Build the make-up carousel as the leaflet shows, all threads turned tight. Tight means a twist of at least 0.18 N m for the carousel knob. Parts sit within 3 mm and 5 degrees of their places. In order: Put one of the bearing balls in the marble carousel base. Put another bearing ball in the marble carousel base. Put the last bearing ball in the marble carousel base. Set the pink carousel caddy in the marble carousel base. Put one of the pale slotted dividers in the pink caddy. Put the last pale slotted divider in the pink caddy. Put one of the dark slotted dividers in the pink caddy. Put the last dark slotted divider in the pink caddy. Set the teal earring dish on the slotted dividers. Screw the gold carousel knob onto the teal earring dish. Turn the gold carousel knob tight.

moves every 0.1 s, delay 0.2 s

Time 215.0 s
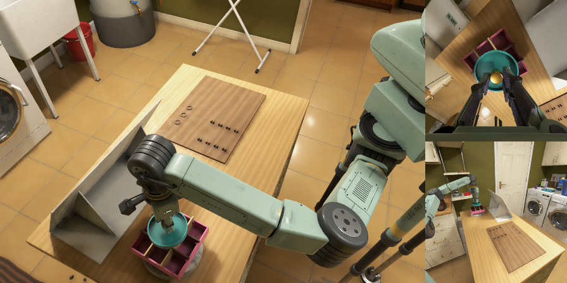C549 R476674337499600500474500597025e559639315

R500501501500553500500
R500501501500552500500
R499501501500552500500e501497501
R499501501500552500500
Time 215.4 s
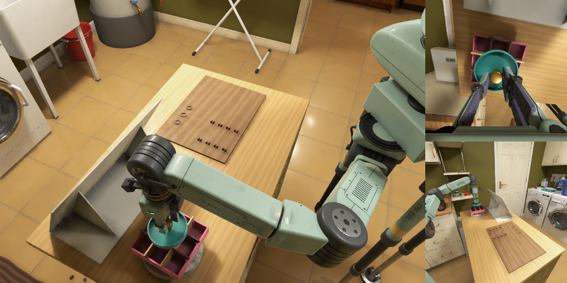C549 R475674337500600500551500586025e559640315

R500501501500553500500
R500501501500553500500
R500501501500552500500e501497500
R500501501500551500500e503492501
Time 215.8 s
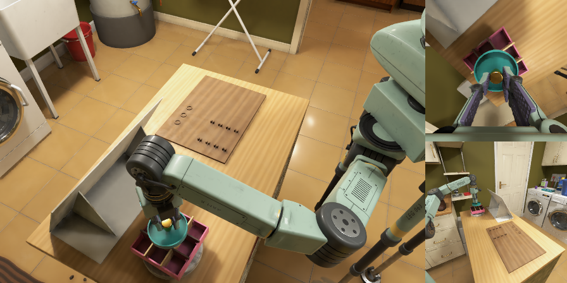C549 R475674337500600500597500524025e558641315

R500501501500552500500
R500501501500552500500
R500501501500552500500
R500501501500552500500e502497500
